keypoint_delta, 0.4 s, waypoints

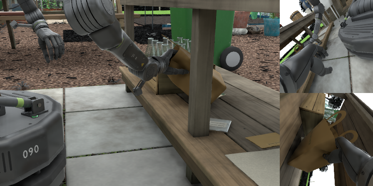R 164 245 1121, 91 32 25, -15 -31 94, 0, tips 16 43 123, 21 54 125, 4 53 124, -12 53 120, -24 51 106. L -363 220 1256, 21 94 -26, -58 34 74, 44, tips 15 -17 124, 21 -76 125, 4 -76 125, -12 -77 122, -28 -78 109. Camera 550, 0 28 96, 100 1 0

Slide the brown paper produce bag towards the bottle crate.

R455499491500501498500502499t500505498i500497498m500499500r500500500l500500500 L501500501496501503502498496t500501500i500500500m500499500r500500500
